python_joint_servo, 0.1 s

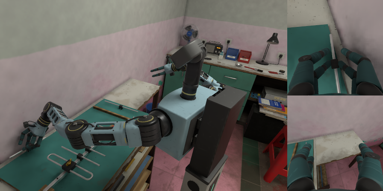R joints -24 69 47 130 61 -63 117, 503 -403 290, 87 0 -50, 0 -100 0, 112, tips 19 -66 131, 19 66 131, -19 66 131, -19 -66 131. L joints 71 39 -76 52 -145 86 19, 619 494 64, 12 66 -75, 99 -1 15, 26, tips 19 22 131, 19 -21 131, -19 -17 131, -19 15 130. Torso joints 612. Base. Camera -279 718 804, 55 -69 -47, -75 -66 9
right.servo_j([-0.426, 1.202, 0.812, 2.270, 1.072, -1.094, 2.036])
right.gripper.move(0.112)
right.move_thumb(0.019, -0.066, 0.131)
right.move_index(0.019, 0.066, 0.131)
right.move_middle(-0.019, 0.066, 0.131)
right.move_ring(-0.019, -0.066, 0.131)
left.servo_j([1.247, 0.673, -1.326, 0.902, -2.525, 1.499, 0.338])
left.gripper.move(0.026)
left.move_thumb(0.019, 0.022, 0.131)
left.move_index(0.019, -0.021, 0.131)
left.move_middle(-0.019, -0.017, 0.131)
left.move_ring(-0.019, 0.015, 0.130)
torso.move(0.612)
base.move(0.000, 0.000, 0.000)

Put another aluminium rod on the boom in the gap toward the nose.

right.servo_j([-0.426, 1.200, 0.813, 2.271, 1.072, -1.096, 2.036])
left.servo_j([1.263, 0.815, -1.316, 1.138, -2.503, 1.531, 0.279])
left.gripper.move(0.027)
left.move_index(0.019, -0.022, 0.131)
left.move_middle(-0.019, 0.000, 0.124)
left.move_ring(-0.019, 0.000, 0.124)
